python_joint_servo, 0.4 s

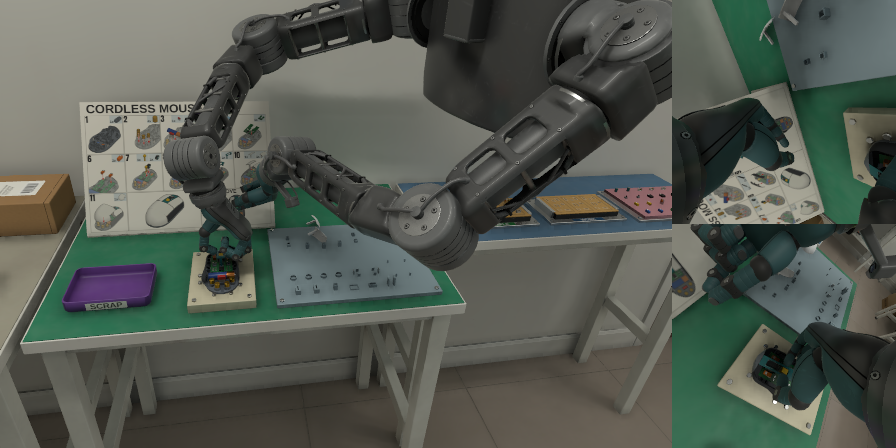R joints 72 35 -101 86 92 -75 -115, 483 -167 38, 33 -8 -94, -91 25 -35, 7, tips 17 30 107, 18 61 108, 6 43 70, -10 41 63. L joints 43 -5 -83 80 32 -46 -80, 417 -287 81, 77 -39 -51, 63 63 46, 2, tips 15 -34 125, 16 -60 125, 6 -44 74, -10 -41 66. Torso joints 423. Base. Camera 651 636 587, -40 -77 -50, -90 44 5
right.servo_j([1.254, 0.615, -1.754, 1.506, 1.608, -1.302, -2.006])
right.gripper.move(0.007)
right.move_thumb(0.017, 0.030, 0.107)
right.move_index(0.018, 0.061, 0.108)
right.move_middle(0.006, 0.043, 0.070)
right.move_ring(-0.010, 0.041, 0.063)
left.servo_j([0.756, -0.090, -1.447, 1.396, 0.555, -0.798, -1.403])
left.gripper.move(0.002)
left.move_thumb(0.015, -0.034, 0.125)
left.move_index(0.016, -0.060, 0.125)
left.move_middle(0.006, -0.044, 0.074)
left.move_ring(-0.010, -0.041, 0.066)
torso.move(0.423)
base.move(0.000, 0.000, 0.000)

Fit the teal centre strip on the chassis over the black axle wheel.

right.servo_j([1.267, 0.629, -1.749, 1.543, 1.608, -1.314, -1.984])
right.move_thumb(0.017, 0.031, 0.107)
right.move_index(0.018, 0.063, 0.108)
right.move_ring(-0.010, 0.040, 0.063)
left.gripper.move(0.003)
left.move_index(0.016, -0.060, 0.126)
